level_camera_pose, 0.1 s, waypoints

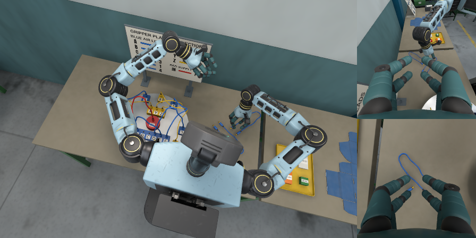R 388 985 427, 0 95 -31, -100 1 2, 22, tips 18 -19 131, 19 19 131, -19 19 131, -19 -19 131. L 192 707 561, 82 54 -15, -23 8 -97, 17, tips 18 17 131, 19 -16 131, -19 -16 131, -19 17 131. Base. Camera 1939, 6 91 41, 100 -7 0
R597746357500595469400501502022t500500500i500500500m500500500r500500500 L548677390582554485477508403017t500500500i500500500m500500500r500500500 B500500500

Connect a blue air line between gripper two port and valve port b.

R590752359505598483404500471022r500499500 L548677390583554485477509403017t500501500r500501500
